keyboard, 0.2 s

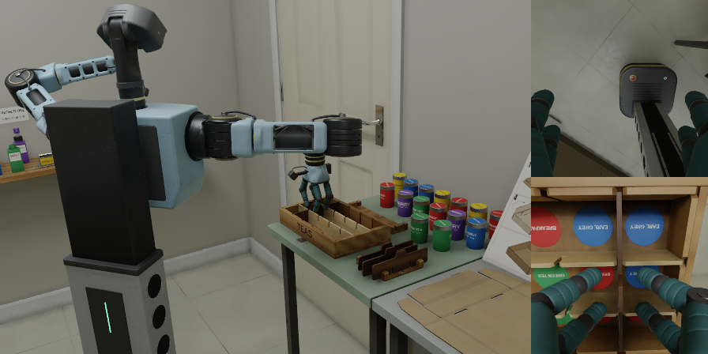R 117 589 1486, -1 100 3, -46 -3 89, 30, tips 19 -23 131, 19 23 131, -19 24 131, -19 -21 131. L -439 356 1630, 0 100 0, 93 0 -37, 112, tips 19 66 131, 19 -66 131, -19 -66 131, -19 66 131. Base. Camera 649, -2 31 95, 100 7 0

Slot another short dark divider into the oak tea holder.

R> d7 r23 s13 x7 thumb 0 4 0 index 0 -4 0 middle 0 -4 0 ring 0 6 0
